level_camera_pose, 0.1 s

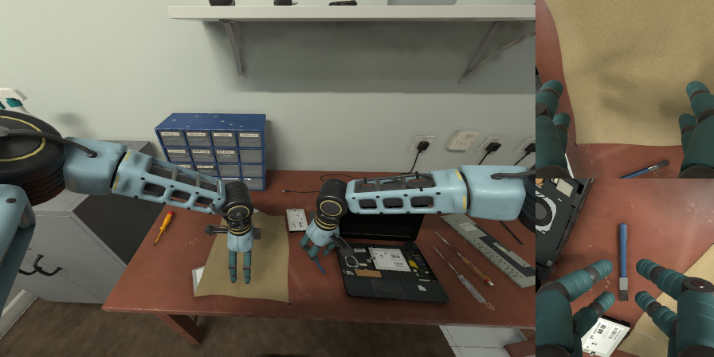R 148 518 294, 0 100 0, -87 0 -49, 21, tips 19 -19 131, 19 18 131, -19 18 131, -19 -18 131. L -67 509 274, 0 100 0, 7 0 100, 112, tips 19 66 131, 19 -66 131, -19 -66 131, -19 66 131. Base. Camera 581, 0 63 77, 100 0 0
R537630324500600500413500451021t500500500i500500500m500500500r500500500 L483627318500600500507500600112t500500500i500500500m500500500r500500500 B500500500

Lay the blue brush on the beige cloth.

R537630324500600500413500451022 L483627319500600500507500600112
